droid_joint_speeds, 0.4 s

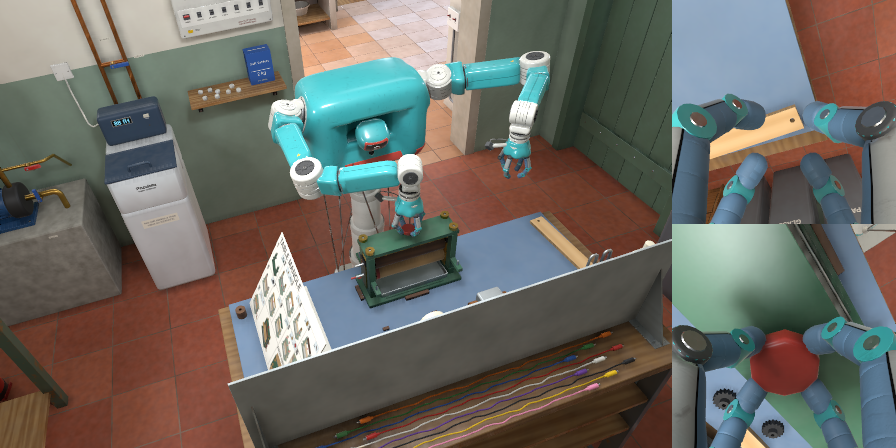R joints 82 22 -61 75 -99 100 146, 489 -36 243, -1 -1 -100, -19 98 -1, 35, tips 0 -24 122, 24 0 122, 0 24 122, -24 0 122. L joints 68 85 -61 115 -82 89 -108, 398 372 263, 0 0 -100, -90 -44 0, 35, tips 0 24 123, 24 0 123, 0 -25 123, -24 0 123. Torso joints 565. Base. Camera 1503 -507 1292, -72 18 -67, 31 95 -8

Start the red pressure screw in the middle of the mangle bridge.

[0.03, 0.03, -0.06, 0.02, 0.06, -0.05, -1.03, 0.65, 0.000, -0.023, 0.006, 0.027, 0.001, 0.007, 0.001, 0.025, 0.005, -0.026, 0.001, 0.006, 0.00, 0.00, 0.00, 0.01, 0.00, 0.00, 0.01, 0.72, 0.000, 0.000, 0.000, 0.000, 0.000, 0.000, 0.000, 0.000, 0.000, 0.000, 0.000, 0.000, 0.000, 0.000, 0.000, 0.000]
